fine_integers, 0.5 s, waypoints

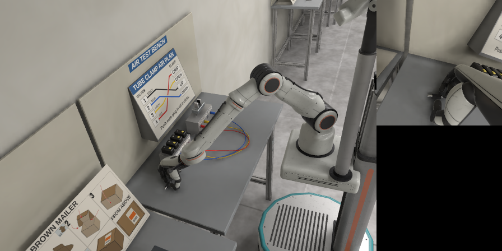R 668 371 -3, 12 19 -98, 90 -44 2, 13, tips 25 42 154, 25 91 156, 9 62 105, -14 57 93, -30 56 84. Base. Camera 26 1228 1122, 39 -70 -60, -91 -40 -13
66776,37083,-278,-25716,-16023,-3010,1309,2453,4208,15396,2460,9133,15636,879,6161,10508,-1400,5717,9344,-2992,5569,8421,0,0,0

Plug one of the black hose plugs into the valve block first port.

66794,37034,-496,-25734,-16019,-3014,517,2468,4632,15420,2540,8334,15632,882,6156,10537,-1399,5718,9384,-3000,5573,8483,6,-3,0
